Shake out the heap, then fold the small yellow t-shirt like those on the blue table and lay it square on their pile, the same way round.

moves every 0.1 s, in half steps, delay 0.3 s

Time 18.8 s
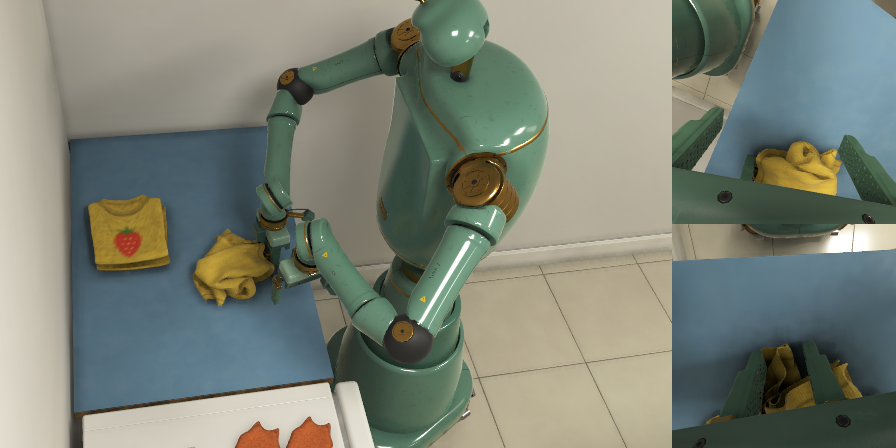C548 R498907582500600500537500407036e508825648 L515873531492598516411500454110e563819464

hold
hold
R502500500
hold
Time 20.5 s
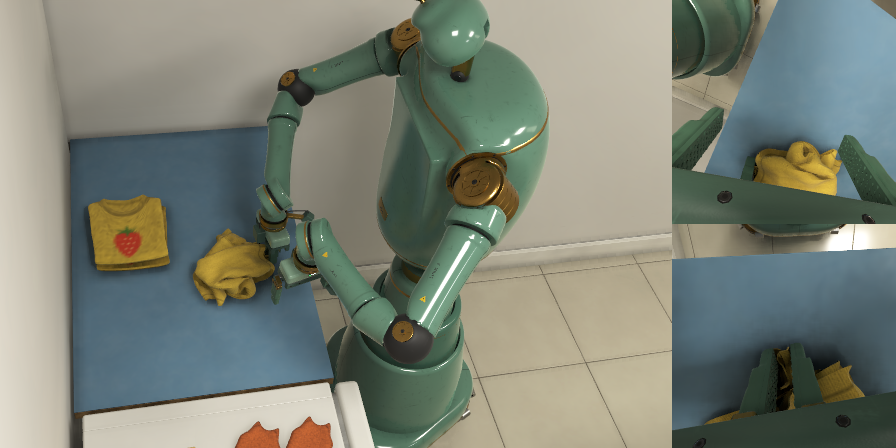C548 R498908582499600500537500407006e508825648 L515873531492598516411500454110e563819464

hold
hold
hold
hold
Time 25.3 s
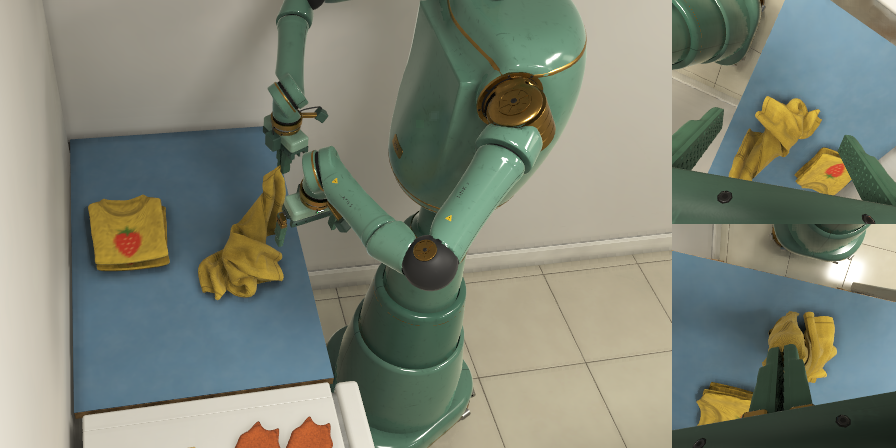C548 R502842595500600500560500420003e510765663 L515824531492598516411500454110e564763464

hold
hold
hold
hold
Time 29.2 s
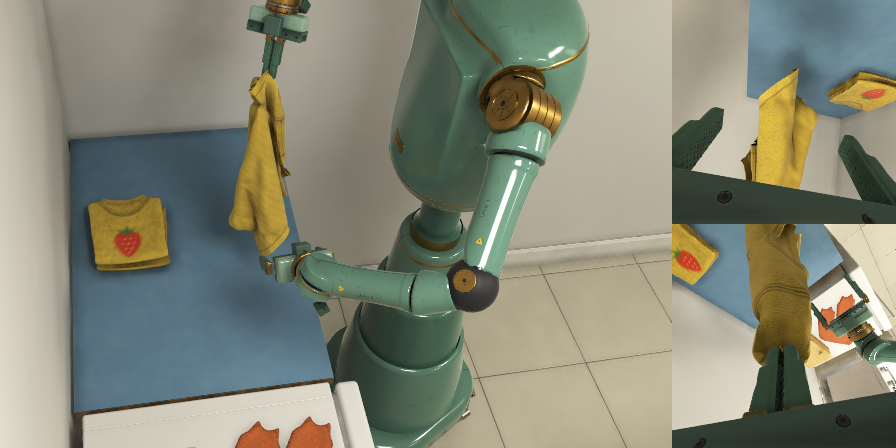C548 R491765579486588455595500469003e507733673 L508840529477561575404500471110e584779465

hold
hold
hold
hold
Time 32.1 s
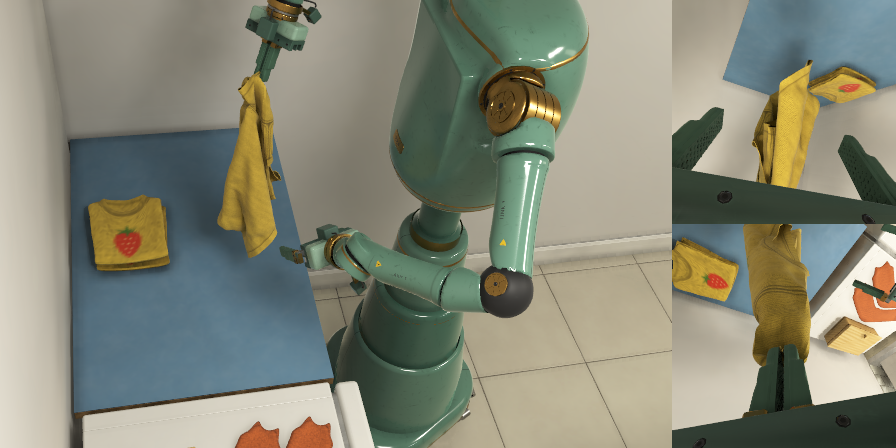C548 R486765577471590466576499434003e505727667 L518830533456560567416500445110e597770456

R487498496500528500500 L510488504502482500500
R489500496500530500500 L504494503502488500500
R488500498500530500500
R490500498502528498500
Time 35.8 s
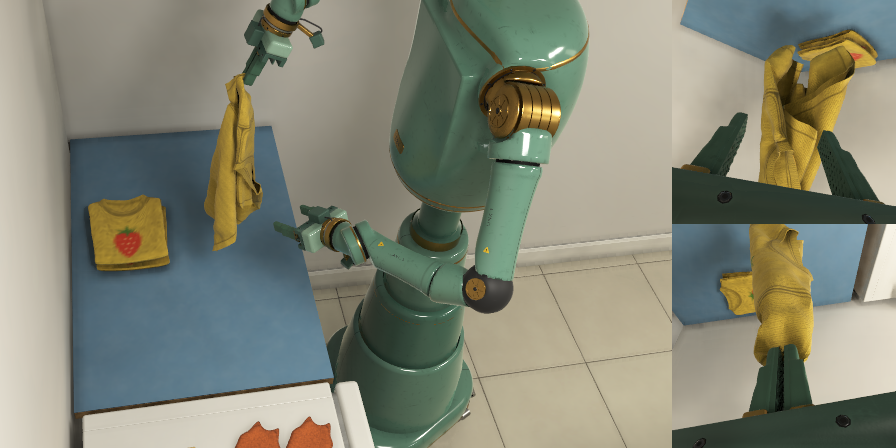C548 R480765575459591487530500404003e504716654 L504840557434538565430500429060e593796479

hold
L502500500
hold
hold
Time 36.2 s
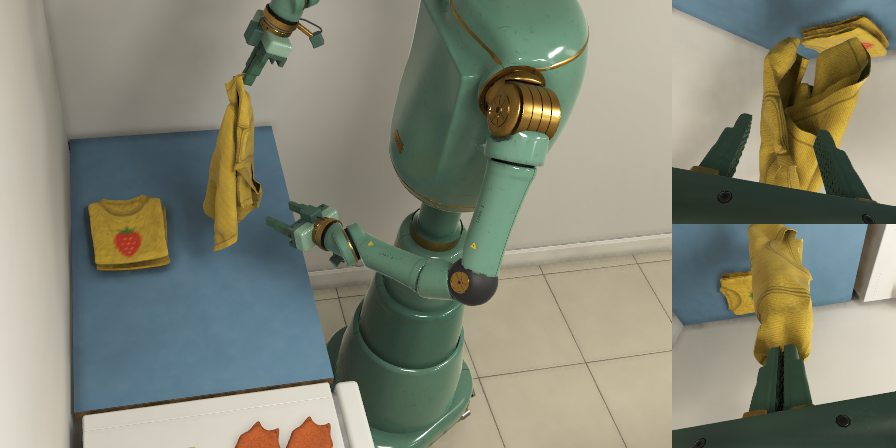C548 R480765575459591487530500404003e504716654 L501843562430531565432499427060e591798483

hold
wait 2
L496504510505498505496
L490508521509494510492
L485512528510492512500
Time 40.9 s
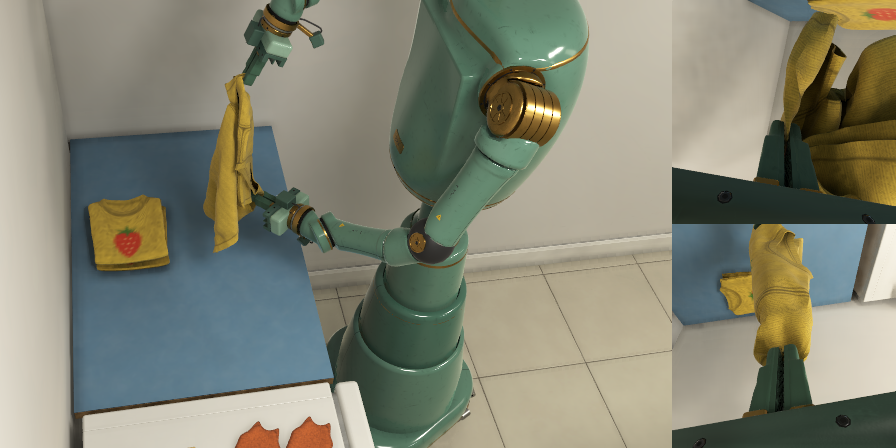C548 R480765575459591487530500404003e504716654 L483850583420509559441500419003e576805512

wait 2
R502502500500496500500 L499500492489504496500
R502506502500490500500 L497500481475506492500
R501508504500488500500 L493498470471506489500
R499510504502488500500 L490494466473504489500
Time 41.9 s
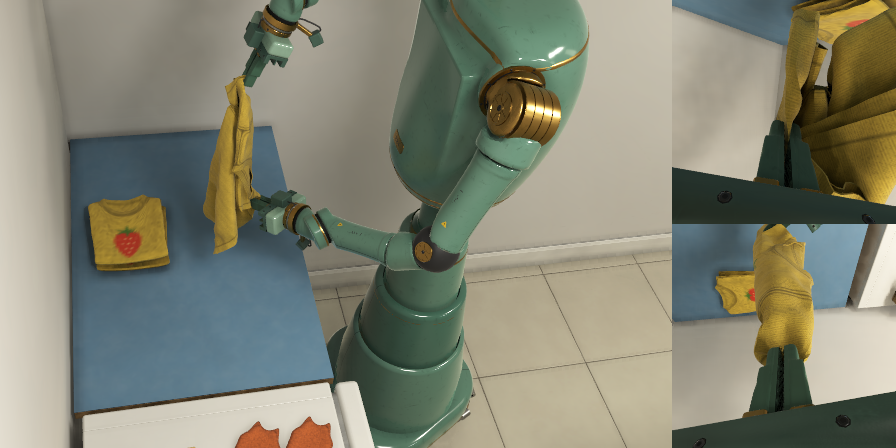C548 R480767576461591484538501408003e504719657 L482849576424528558437489423003e578804505

R501514506500480500500 L477490443478502486500
R503516507500480500500 L476488439480500485500e479478470
R501516506500478500500 L476486437482500485500
R501518506500478498500 L480480440482502485500
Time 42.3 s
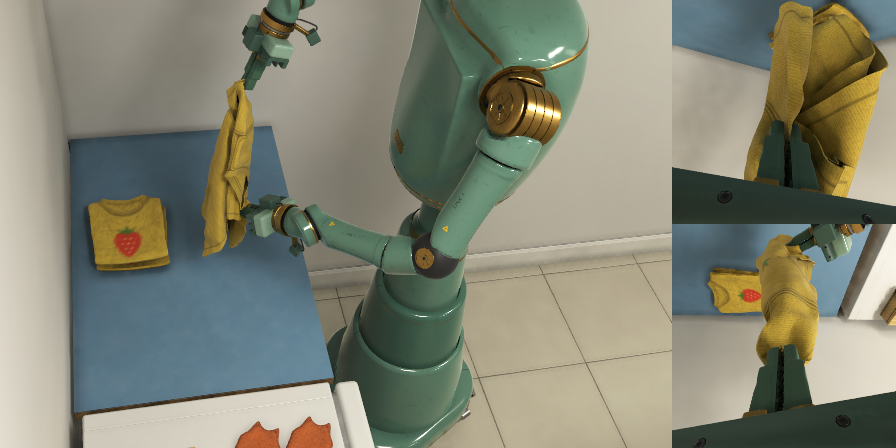C548 R480771577464591480551501414003e504724661 L477848565428544554434483427003e574800498

R501518506500478498500 L484476438483502483500
R503518507500476500500 L488470439485502483500
R503518507500476500500 L492464440487504484500
R503518507500476500500 L496460442489504484500
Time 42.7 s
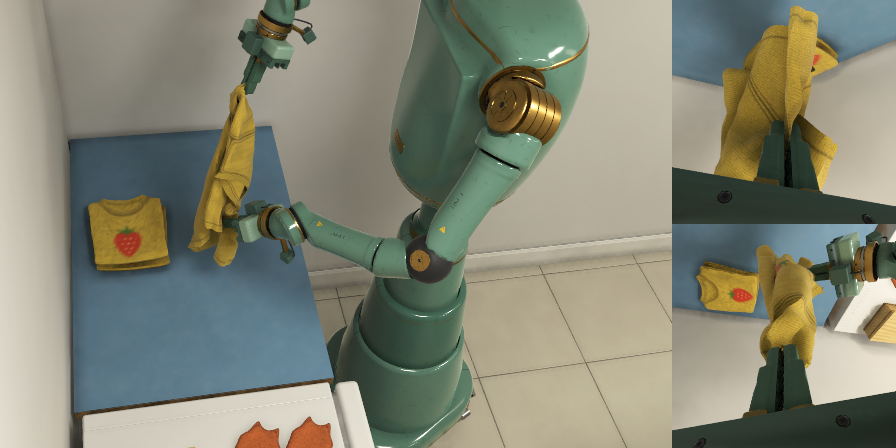C548 R480774579468591475563501423003e504729664 L472845552435559548432481429003e569794490

R501518506500474500500 L499458445489504484500
R501518508502474500500 L503454448489506484500
R503518509500476498500 L506450450491508484500
R503518507500476498500 L510448453492508485500
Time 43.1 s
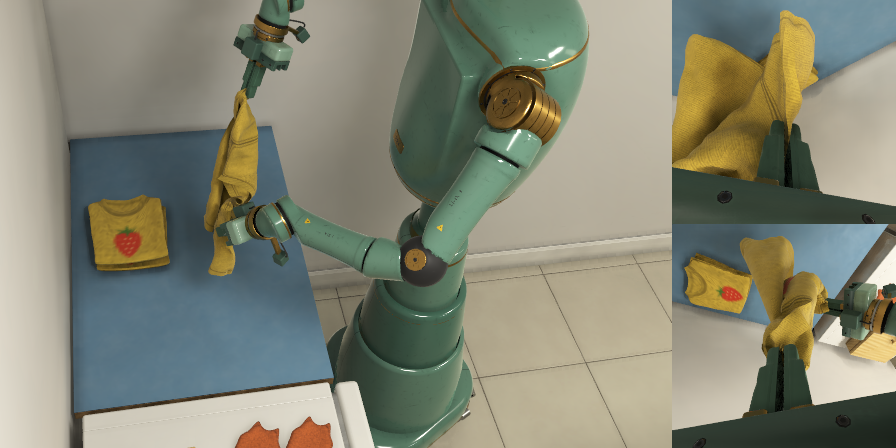C548 R480778580473591470576501435003e505734668 L471837540443570543428483433003e565785482

R501518506500476500500 L516446456492508485500
R501518506500476500500 L519444459492510485500
R503520507500476500500 L522444463492512485500
R503518507502476500500 L524444466494512487500
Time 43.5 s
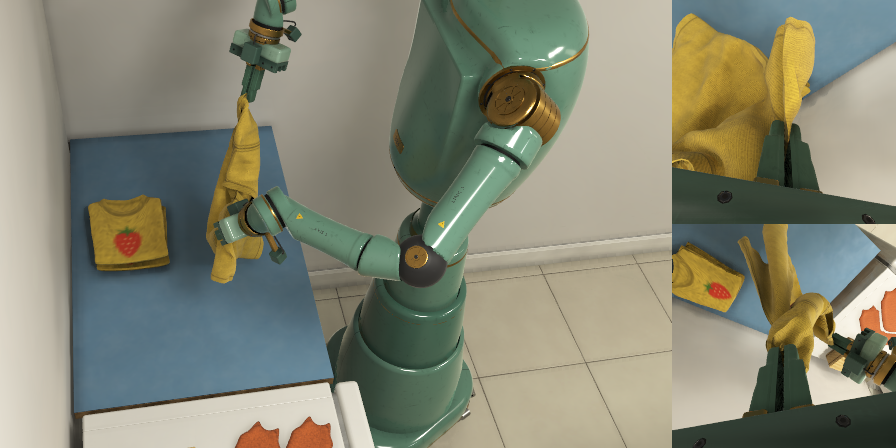C548 R480783581480592466587501450003e506738670 L472827529454579540423487438003e563776474

R501518508502478500500 L528442468494512487500
R501516508500478498500 L532442469496514489500
R503516507500478498500 L533442471496516489500
R503516507500478500500 L535442473496514489500
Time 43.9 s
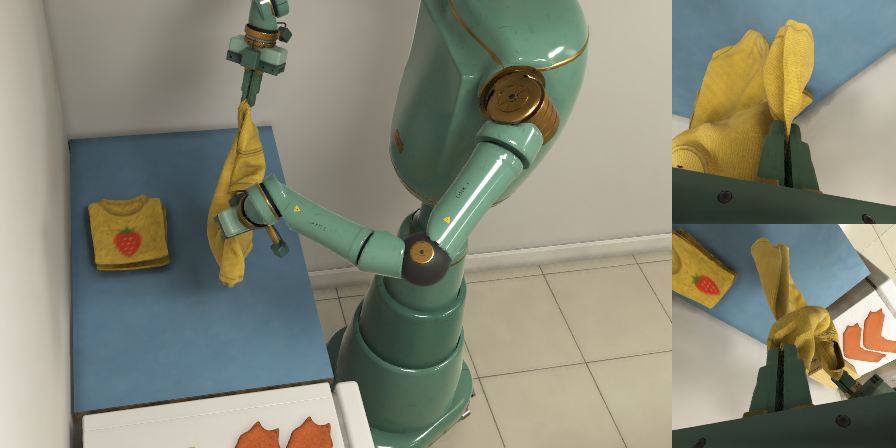C548 R481787583486592464594501466003e507742672 L477815521465585539417491445003e562767468

R501516506500480500500 L535444475495514491500
R501514504500480500500 L536446478495514491500
R501512504500482500500 L536450480495514491500
R501512504500484500500 L536452482495514493500
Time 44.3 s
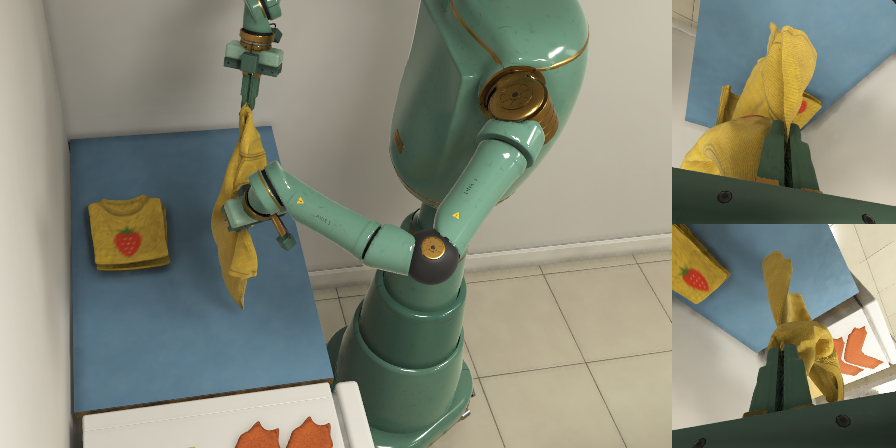C548 R481790584492592463598501481003e508745673 L484803515475589538412495453003e564759463

R503512507502484500500 L533456483497514495500
R501512504502484500500 L531460485497514495500
R501510504500486500500 L529466487497512495500
R502508502500490500500 L524470490499510496500
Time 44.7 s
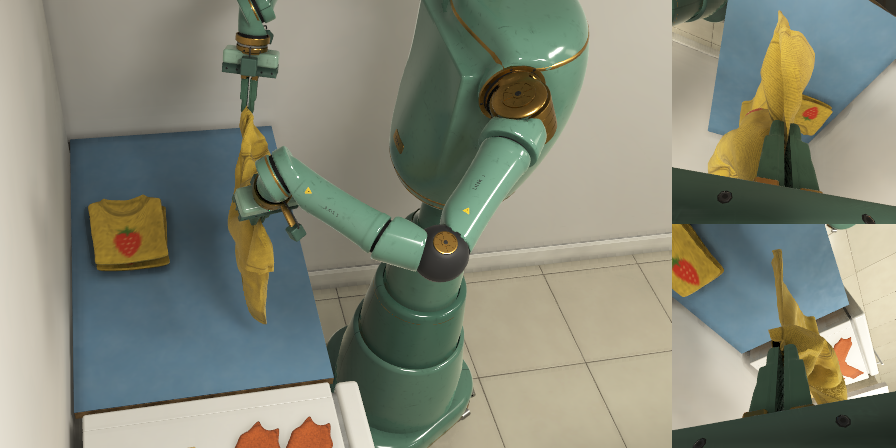C548 R481793585497593462600500494003e508747673 L492793511483591537407498463003e567752459

R502504502500494500500 L515482494498508498500
hold
hold
hold
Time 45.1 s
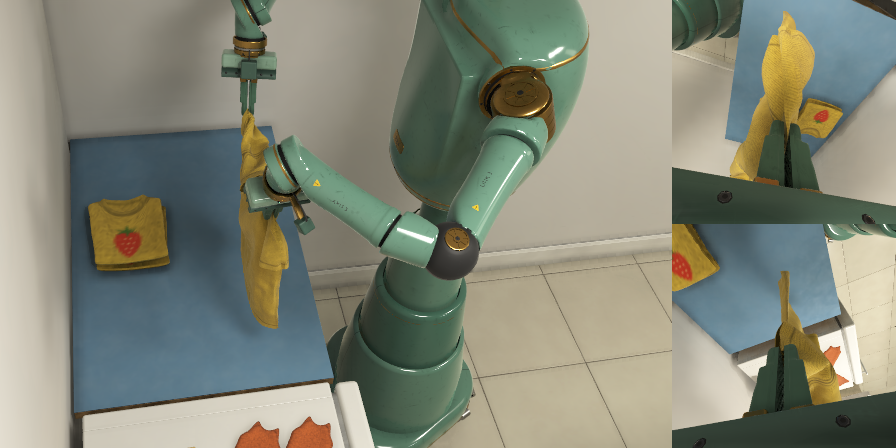C548 R481796586501593463600500503003e508748672 L497786508488592536405500470003e568748457

hold
hold
hold
hold
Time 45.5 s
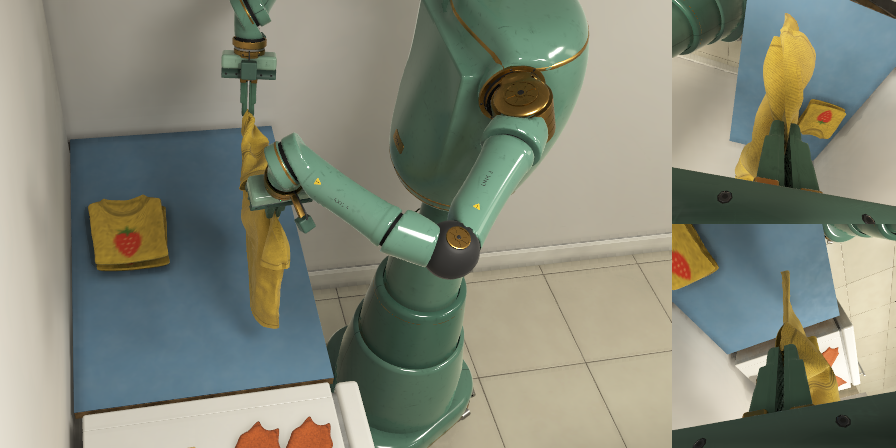C548 R481796586501593463600500503003e508748673 L497786508489593536404500471003e568748457

hold
hold
hold
hold
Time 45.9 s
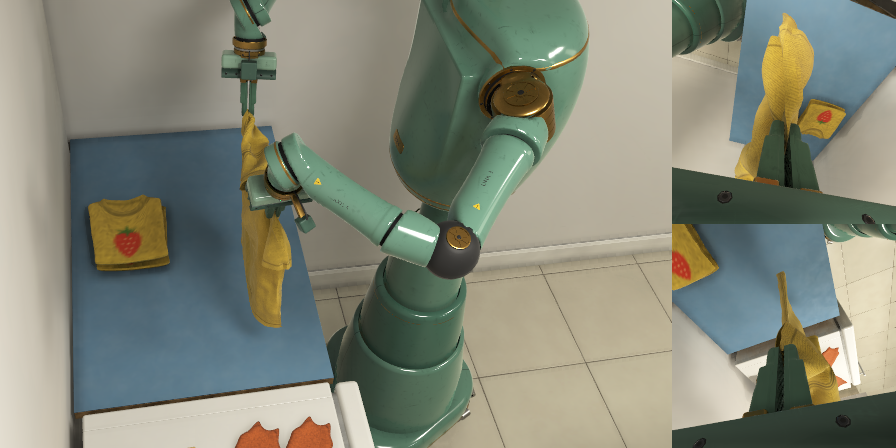C548 R481796586501593463600500503003e508748673 L497786508489593536404500471003e568748457

hold
hold
hold
hold
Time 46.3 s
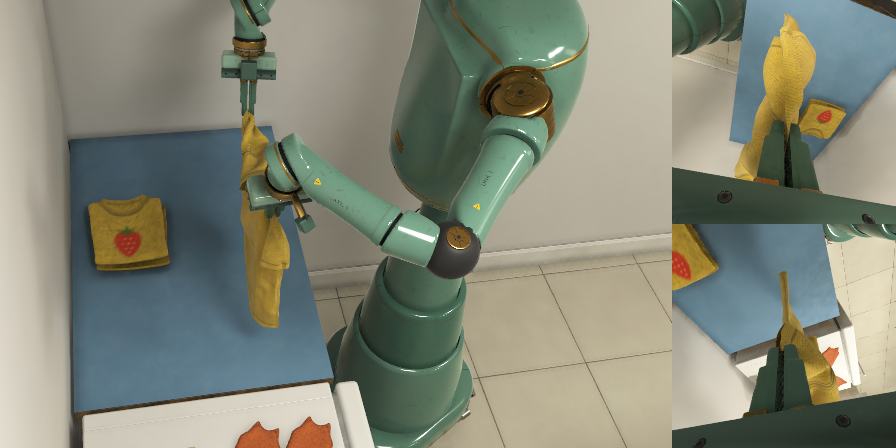C548 R481796586501593463600500503003e508748673 L497786508489593536404500471003e568748457

hold
hold
hold
hold
hold
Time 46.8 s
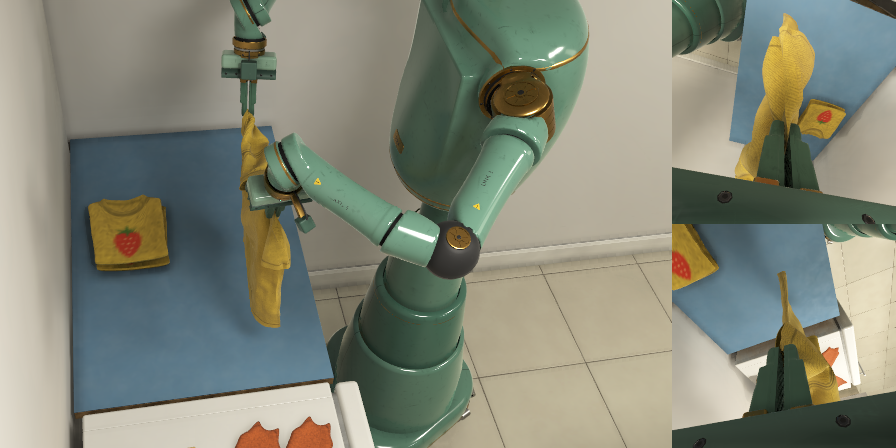C548 R481796586501593463600500503003e508748673 L497786508489593536404500471003e568748457

hold
R503508494496502499500 L499492506498502500500
R504516487490504500500 L494482513496506499500
R505522481488504500500 L491476519496508499500
R504526476488504500500 L488472524496508497500
R507530473486506502500 L485466528494508499500
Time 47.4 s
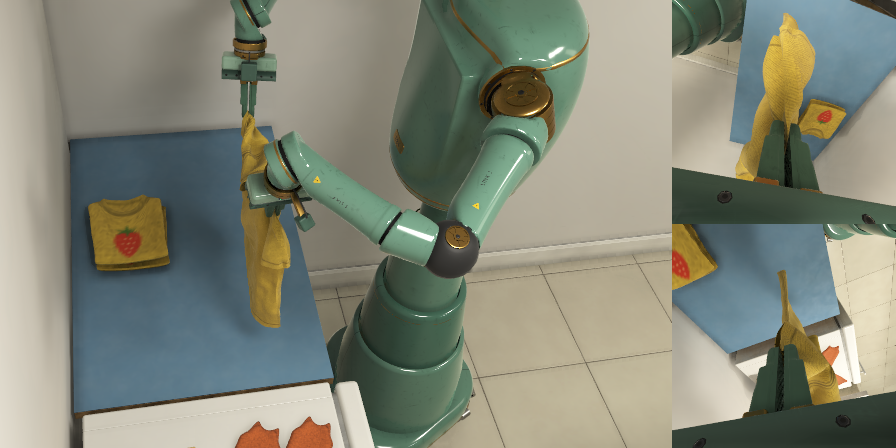C548 R481797584501592460600500502003e509750673 L497784509490593535404499473003e566748458

R509534469486506502500 L485464530494508499500
R509538469488506502500 L484462532494508499500
R510540467488504500500 L484460534496508499500
R510540465488504500500 L482458535496508499500
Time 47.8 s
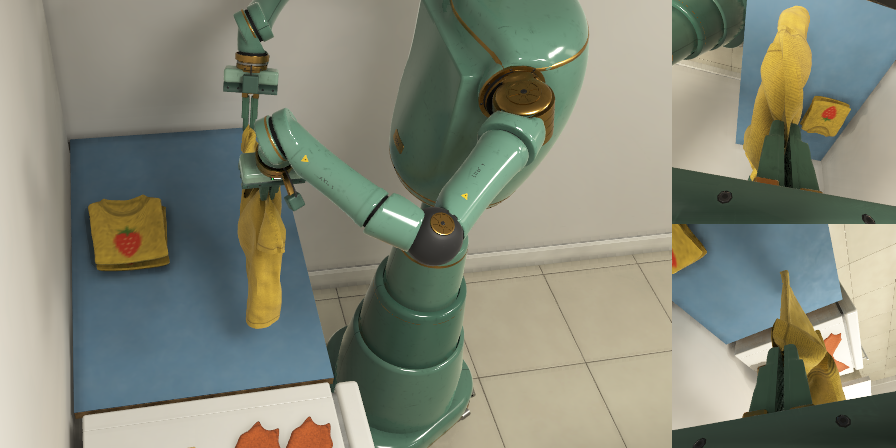C548 R482804579499587452600501498003e511757672 L494778514493595532402500478003e559744462

R510540465488506502500 L482458535494508499500
R510540467488506502500 L482460533494508499500
R509540469486506502500 L484462532496508499500
R507536471486506500500 L485464530496508499500
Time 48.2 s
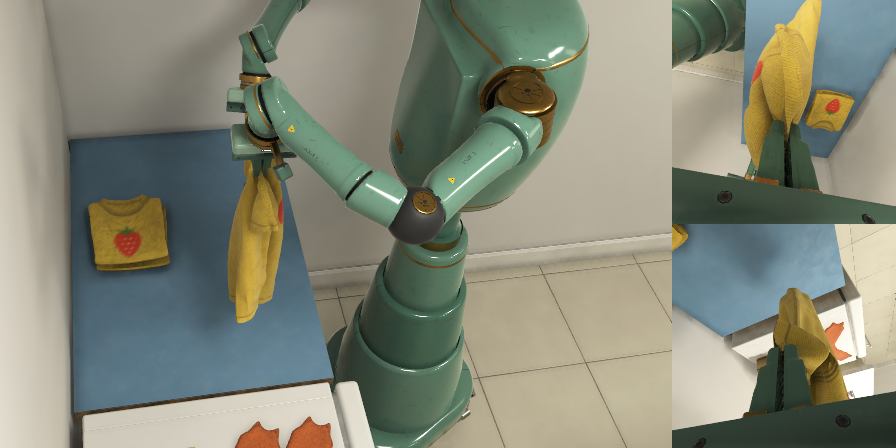C548 R484813571496583444600501495003e512764669 L490770521495596529401500484003e551738468

R507534473488506500500 L487466526494508499500
R506530477488506502500 L488470522494508501500
R505526481488506502500 L491476519496508501500
R504520487488506502500 L496484513496508499500
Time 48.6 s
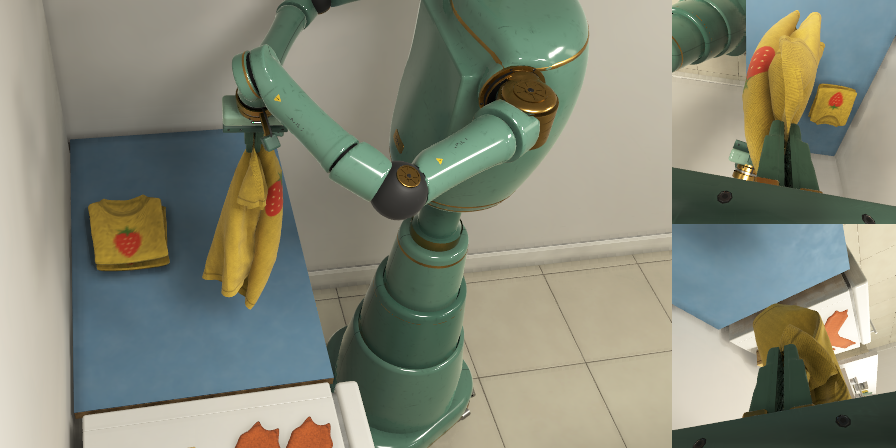C548 R485821565494578437600500490003e516772666 L487762528498597525401500490003e544731474

R501514492490506500522 L497490508496508499500
R501510496492502501500 L499494504496506499500
R500508498496500501527
R502506502
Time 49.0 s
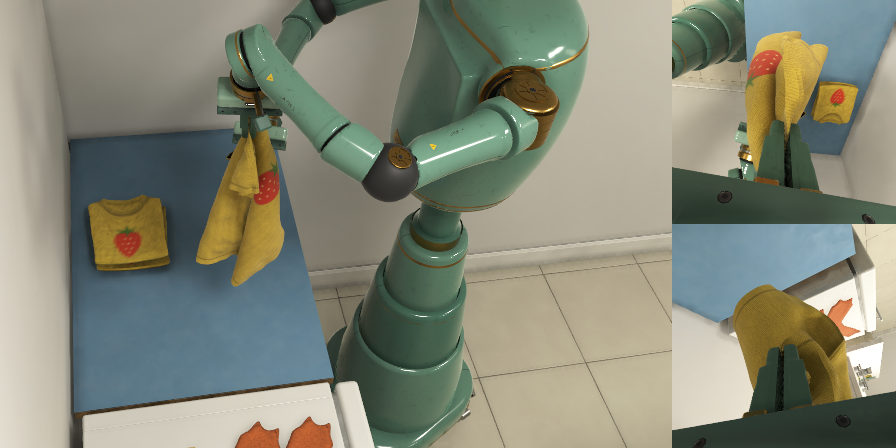C548 R486826562491572431599500486024e519777666 L485759531499598522400500496003e541728478

hold
R505500507496504501500
R508496513489506502503
R515490521488506502500
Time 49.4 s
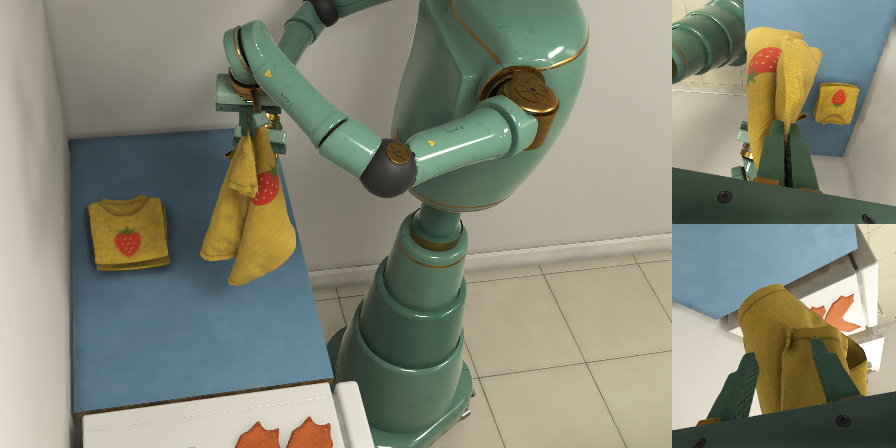C548 R486827562490571430599500486051e520778666 L485758531500598521400500497003e541727479

R520486526488506502500
R527484531486506502500
R530484536485506504503
R530484538485506504500
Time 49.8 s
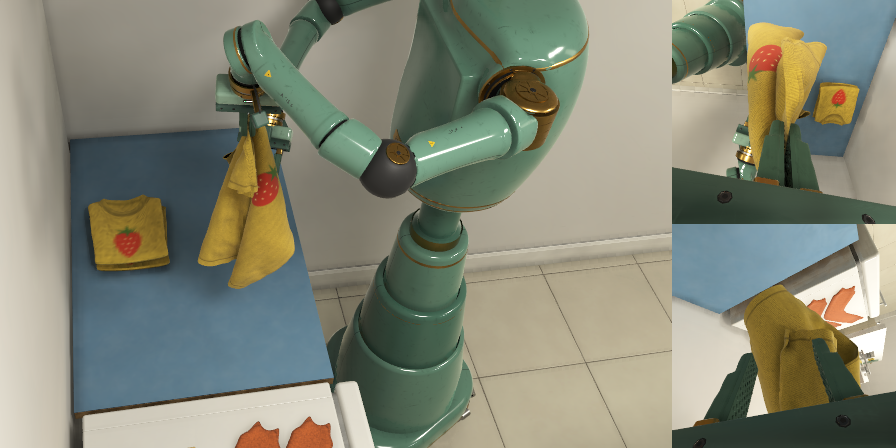C548 R489825566486565425598500482054e524780673 L485758531500598521400500497003e541727479

R532484536488506502500
R529484533488506502500
R528486529486506502504
R520488524485506504500
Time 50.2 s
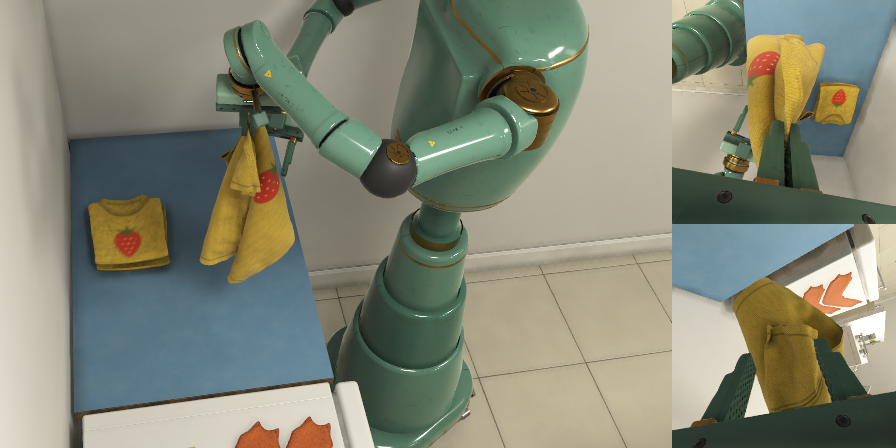C548 R495822574481557420597500478057e532780684 L485758531500598521400500497003e541727479

R515492517487506504500
R507494507491504503500
hold
hold
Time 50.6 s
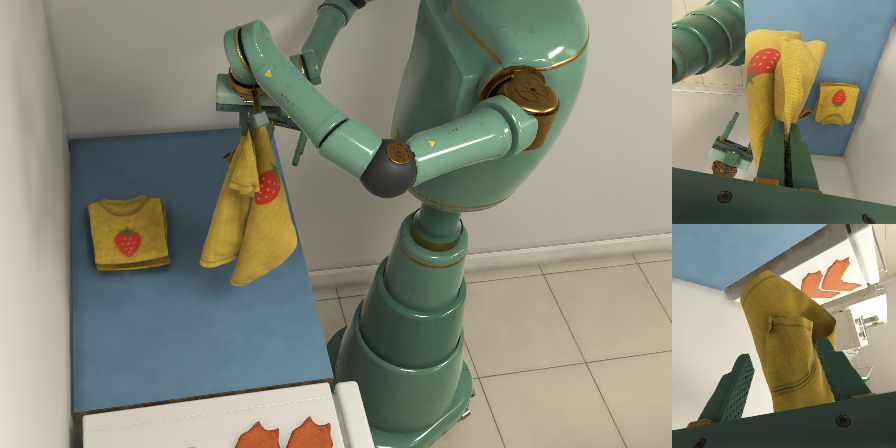C548 R499820579476548416596500473061e539781691 L485758531500598521400500497003e541727479

hold
R502500500
hold
hold
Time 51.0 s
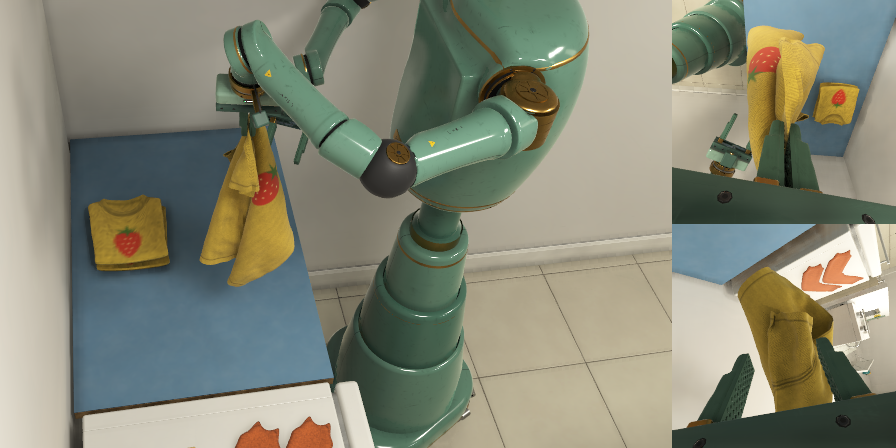C548 R499819579476547415596500473061e540781691 L485758531500598521400500497003e541727479

hold
hold
hold
hold
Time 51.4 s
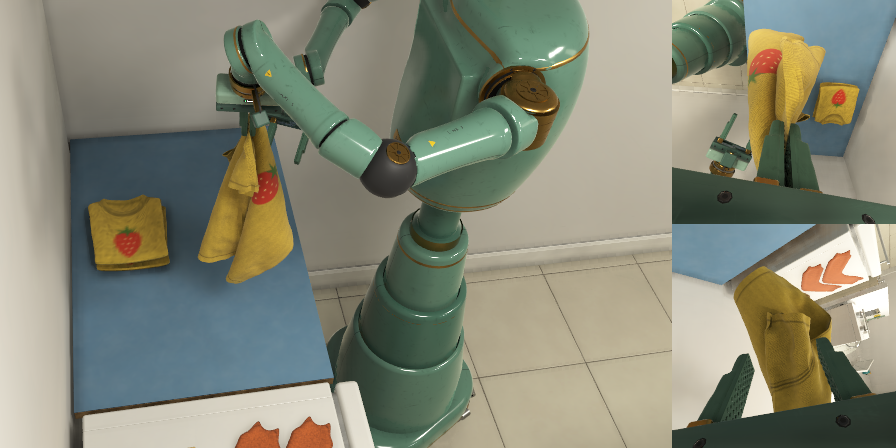C548 R500819579476547415596500473061e540781691 L485758531500598521400500497003e541727479

hold
hold
hold
hold
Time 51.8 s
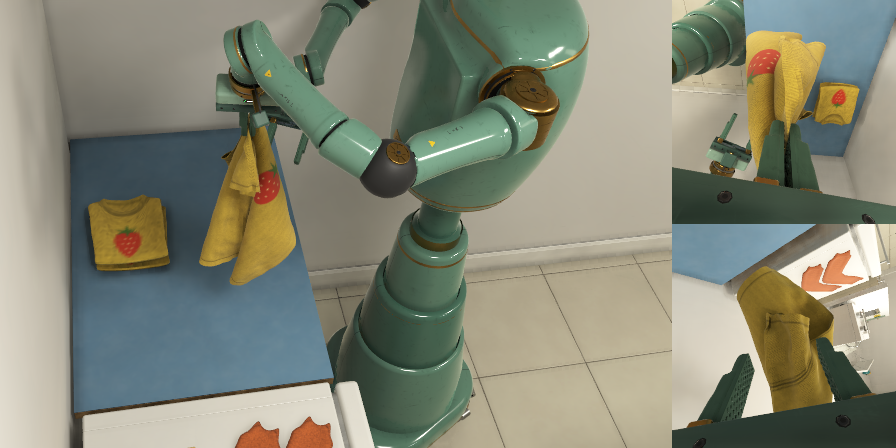C548 R500820579476547415596500473061e540781691 L485758531500598521400500497003e541727479

hold
hold
hold
hold
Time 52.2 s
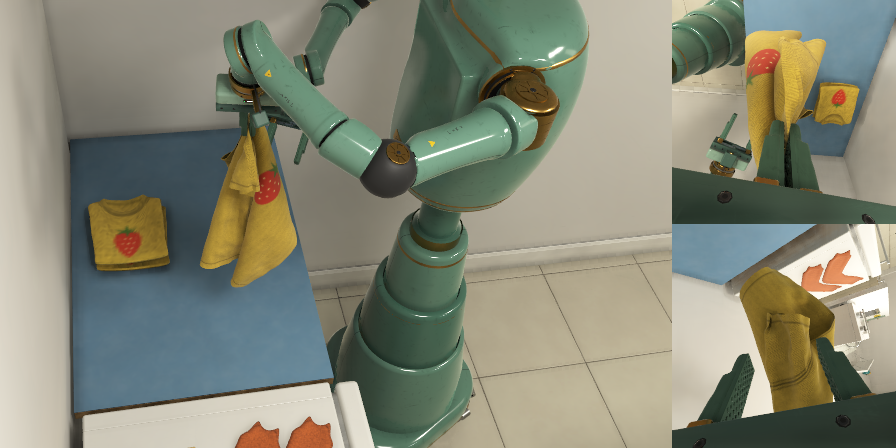C548 R500820579476547415596500473061e540781691 L485758531500598521400500497003e541727479

hold
hold
hold
hold
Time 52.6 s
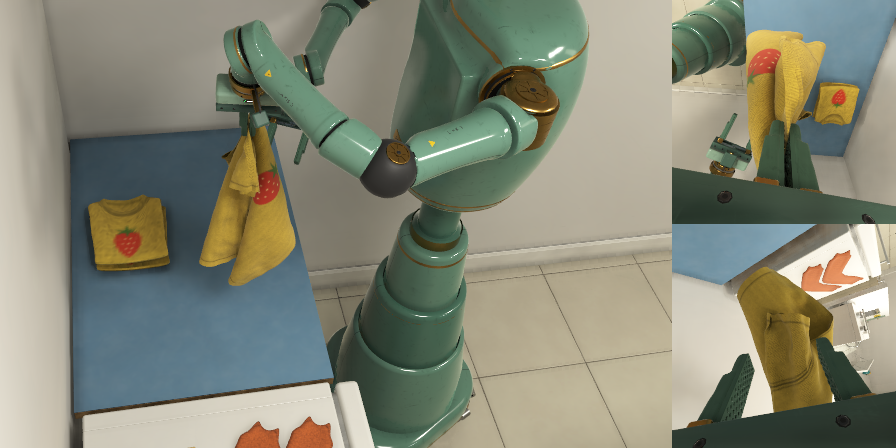C548 R500820579476547415596500473061e540781691 L485758531500598521400500497003e541727479

hold
hold
hold
hold
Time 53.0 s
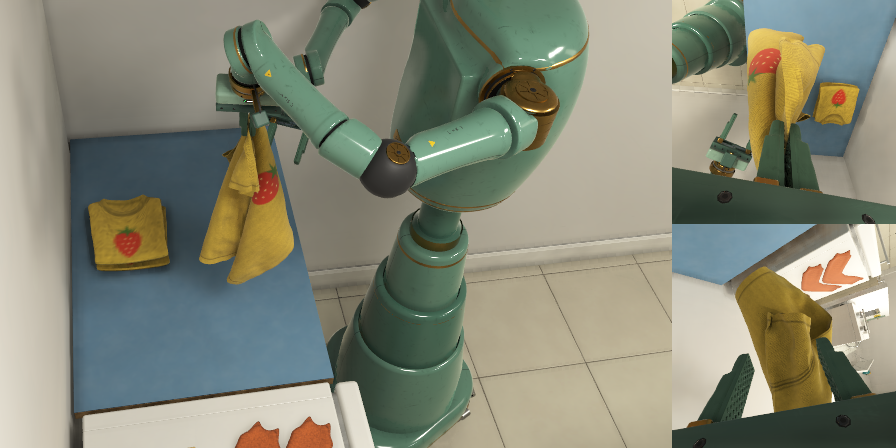C548 R500820579476547415596500473061e540781691 L485758531500598521400500497003e541727479

hold
hold
hold
hold
hold
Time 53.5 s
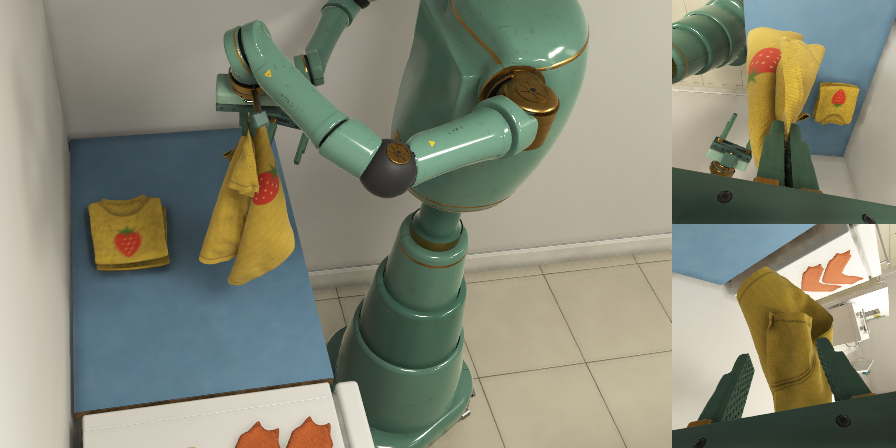C548 R500820579476547415596500473061e540781691 L485758531500598521400500497003e541727479

hold
hold
hold
hold
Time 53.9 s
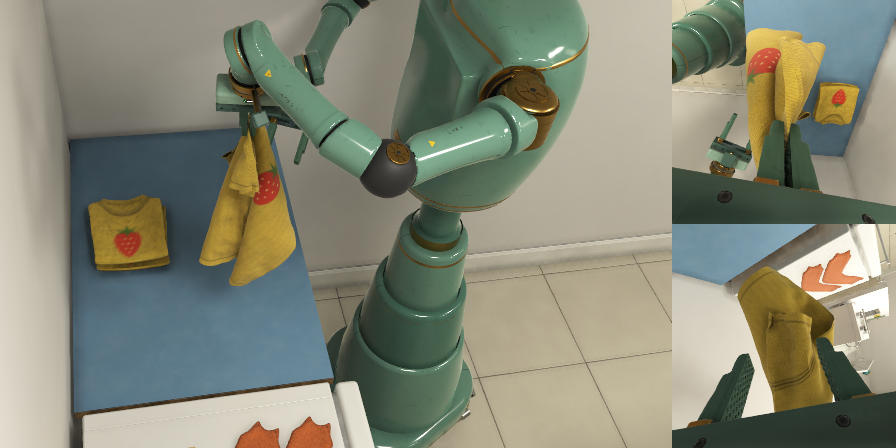C548 R500820579476547415596500473061e540781691 L485758531500598521400500497003e541727479

hold
hold
hold
L500500498500506500500
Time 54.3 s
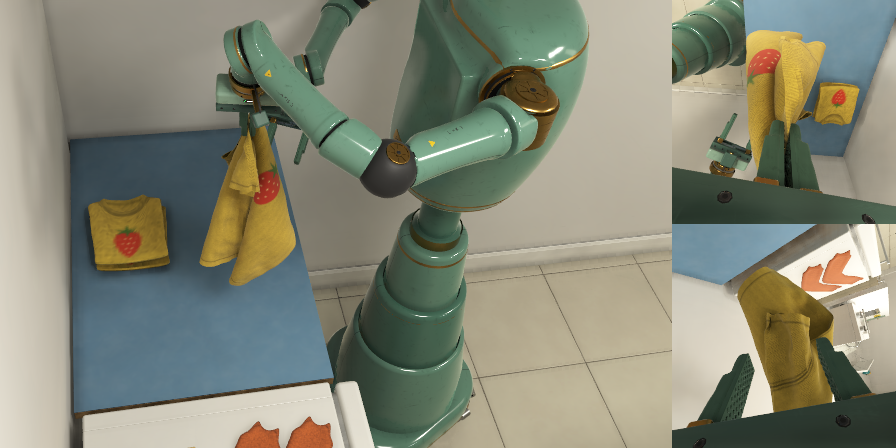C548 R500820579476547415596500473061e540781691 L485758531500598521400500497003e541727479

L500500498500512502500
L500498500499518504500
L500498500499520506500
L500500498501524504500
L501500496501526504500
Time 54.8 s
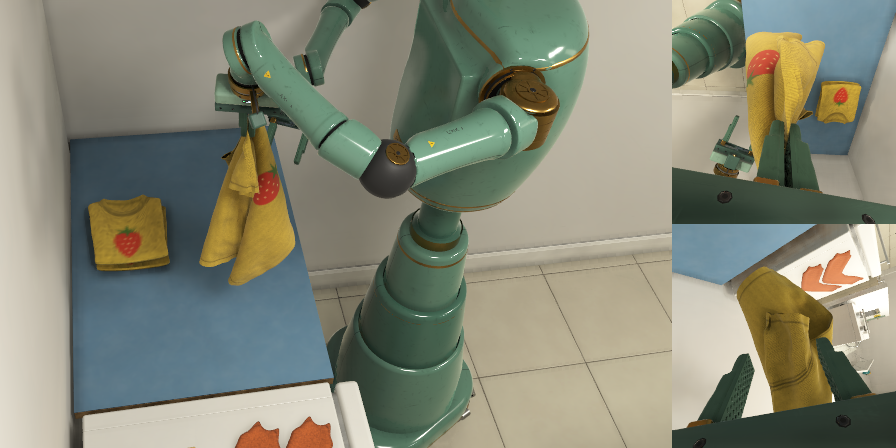C548 R500820579476547415596500473061e540781691 L485758531500598521400499504003e541728479

L498500498499528506500
L498498498499530508500
L498498498499532508500
L501498496499534506500
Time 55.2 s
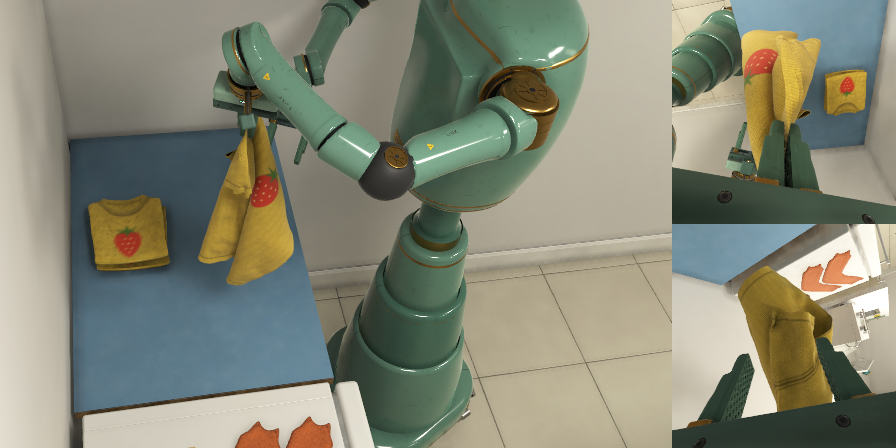C548 R500820579476547415596500473061e540781691 L484758530500598521403495522003e541730479

L501500496499534506500
L499500496501536508500
L498500498501536508500
L498500498501536508500
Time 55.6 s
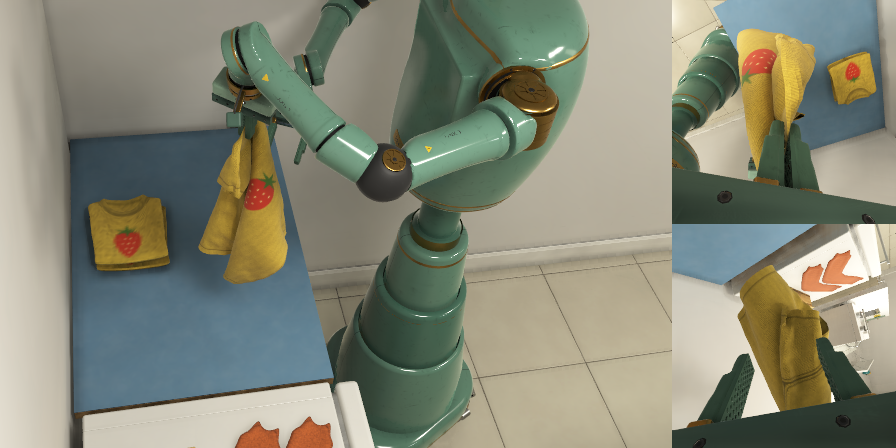C548 R500820579476547415596500473061e540781691 L484758529500598521411490545003e540731480

L498498498499538508500
L499498496499538508500e494518509
L499498496499538508500
L499500496501538508500e498504502
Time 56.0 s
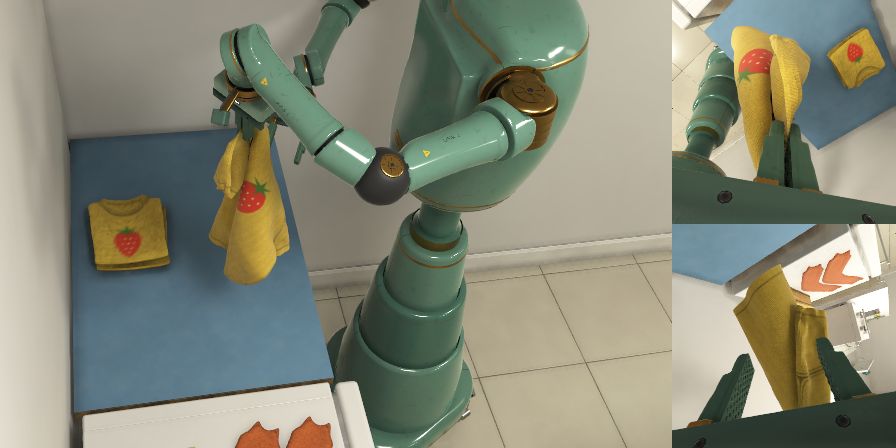C548 R500820579476547415596500473061e540781691 L483758529499598521428485567003e539734481

L499500496499536508500
L501498496499536508500
L500498498501536508500e500500500
L498500498501534506500
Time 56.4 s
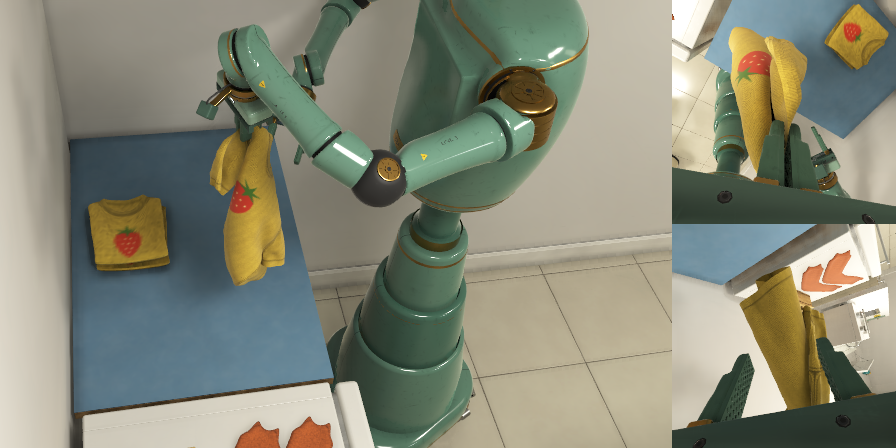C548 R500820579476547415596500473061e540781691 L483759528499598521450482584003e539736482

L499500496499532506500e498496502
L500500498499530506500
L498498498501528506500e500496498
L498498498501528506500
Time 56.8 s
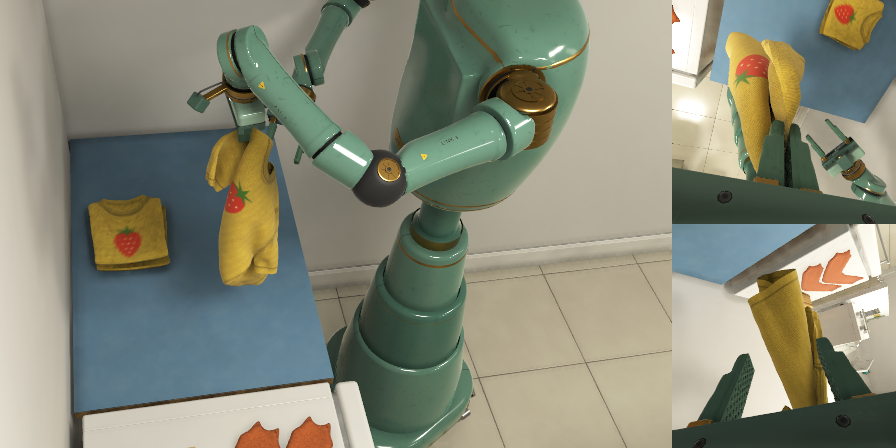C548 R500820579476547415596500473061e540781691 L483759527500598521473480594003e539736482

L501498496499524506500
L500498498499522506500
L500498500499520504500e502496498
L500500500500516502500
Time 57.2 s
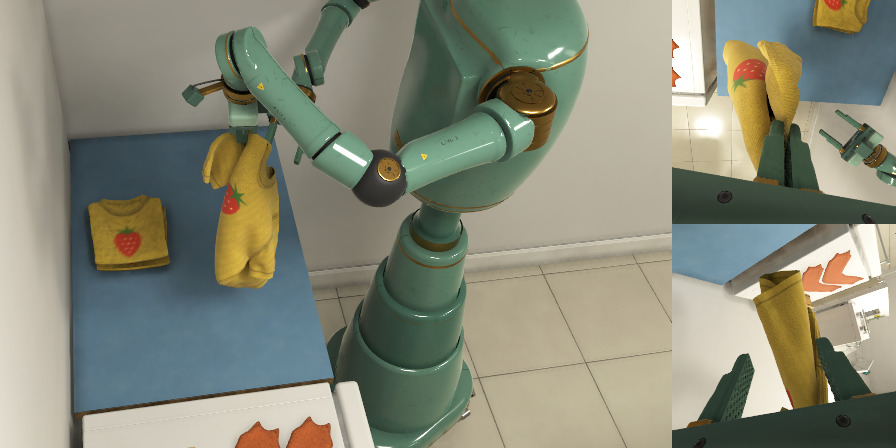C548 R500820579476547415596500473061e540781691 L482758526499598521493479598003e539736482

hold
hold
L502498500500502500500
hold
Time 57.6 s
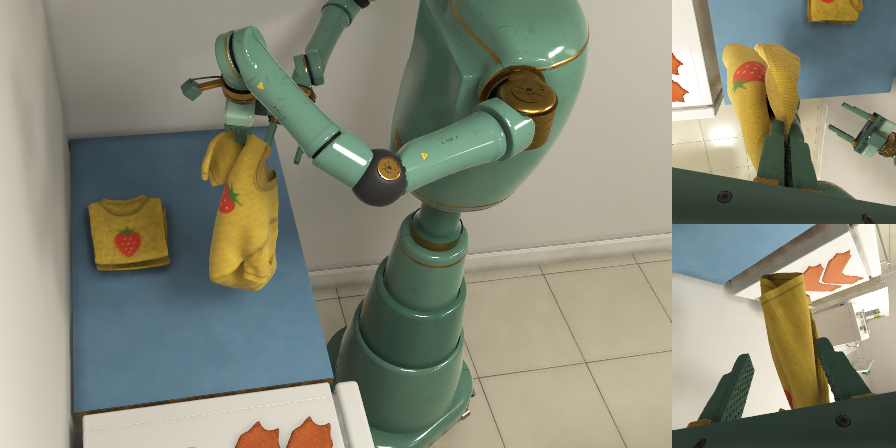C548 R500820579476547415596500473061e540781691 L482758526500598521504479598003e539736482

hold
hold
hold
hold
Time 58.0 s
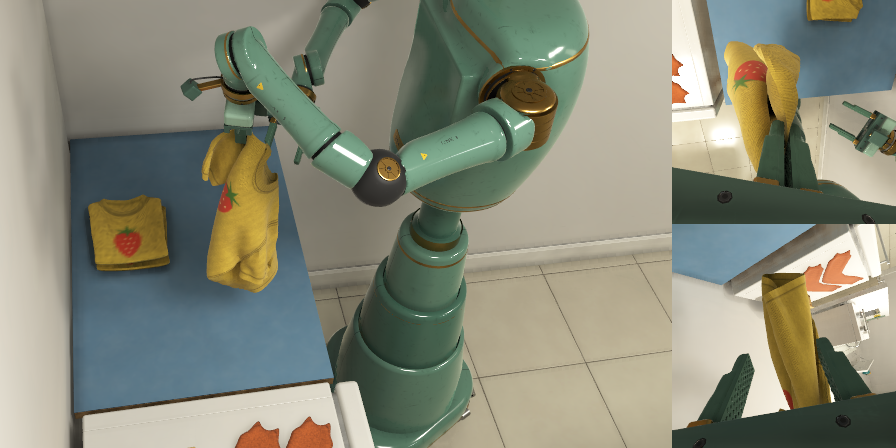C548 R500820579476547415596500473061e540781691 L482758526500598521505479598003e539736482

L502498500
hold
hold
hold
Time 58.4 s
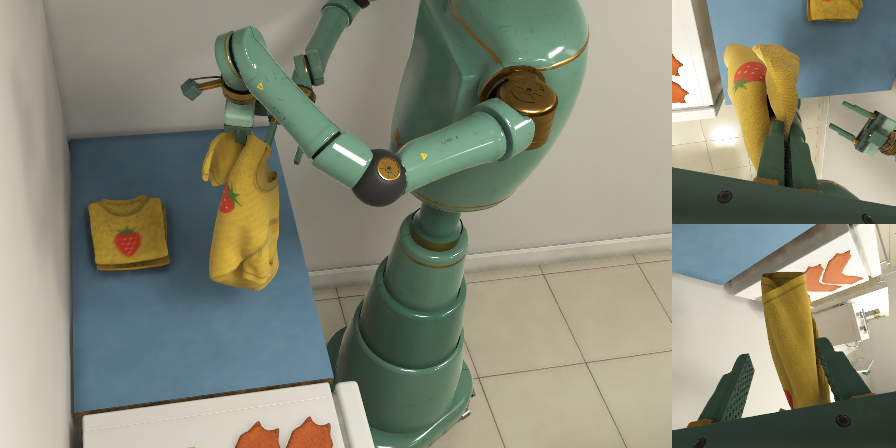C548 R500820579476547415596500473061e540781691 L482758526500598521505479598003e539736482

hold
hold
hold
hold
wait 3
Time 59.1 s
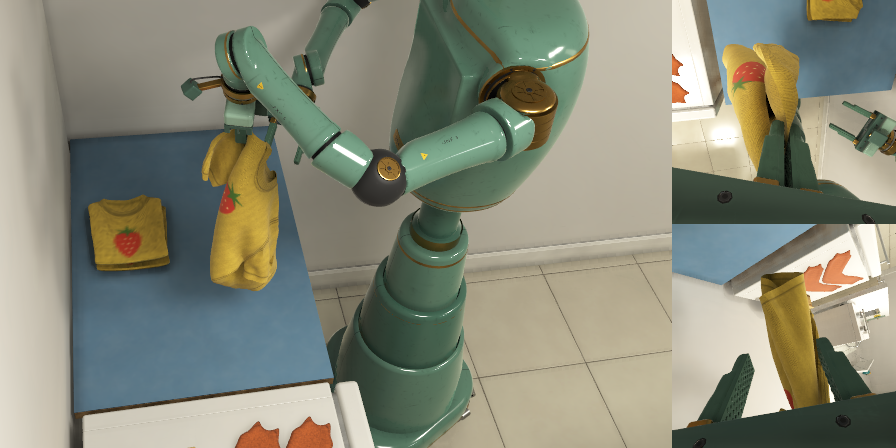C548 R500820579476547415596500473061e540781691 L482758526500598521505479598003e539736482

hold
hold
hold
hold
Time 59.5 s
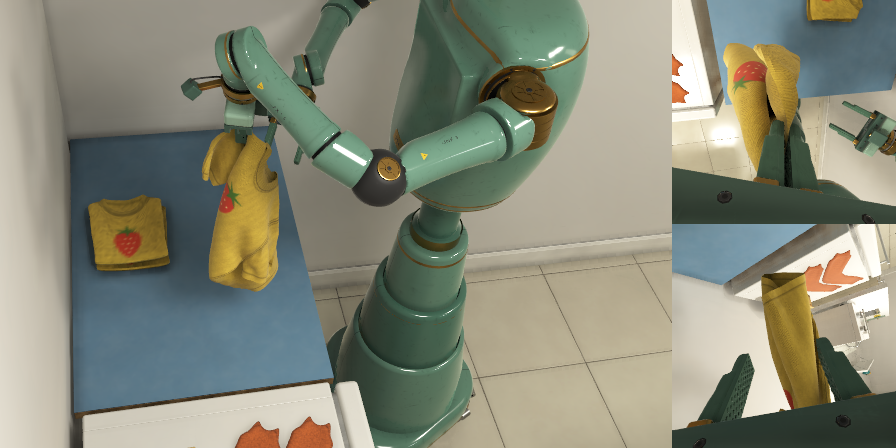C548 R500820579476547415596500473061e540781691 L482758526500598521505479598003e539736482

R501496496498506500500 L498498500500490498500
R499492492498512502497 L494498501501478496500
R500490486498514502500 L491500505501474496500
R499486484496516501500 L489500506501474496500
R499486482496516501500 L487500506501474496500
R499484482496516501500 L485500506499474496500
